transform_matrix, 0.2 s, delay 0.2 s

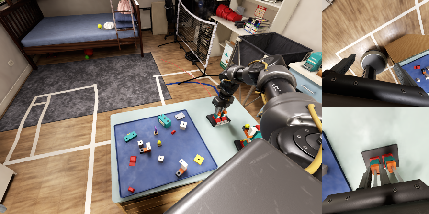R 438 -696 87, 0 0 -100, -27 -96 0, 21. L 399 320 299, 0 -1 -100, 48 -88 1, 110. Base. Camera 117 -45 777, 58 -39 -72, -56 -83 0
right matrix: 0.963 -0.270 -0.003 0.438 -0.270 -0.963 0.002 -0.696 -0.003 -0.001 -1.000 0.087; gripper: 0.021
left matrix: 0.880 0.475 0.000 0.399 0.475 -0.880 -0.008 0.320 -0.004 0.007 -1.000 0.299; gripper: 0.110
base: 0.000 0.000 0.000

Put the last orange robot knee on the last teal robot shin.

right matrix: 0.963 -0.271 -0.003 0.438 -0.271 -0.963 0.002 -0.696 -0.003 -0.001 -1.000 0.087; gripper: 0.036
left matrix: 0.880 0.475 0.000 0.399 0.475 -0.880 -0.007 0.320 -0.004 0.006 -1.000 0.299
